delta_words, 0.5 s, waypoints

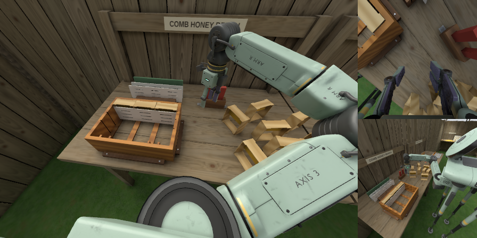R 133 352 421, -1 100 1, 74 0 67, 60. Base. Head 8 49. Camera 518, 0 75 66, 100 0 0

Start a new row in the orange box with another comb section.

R right 150 down 17 near 16 cw 20
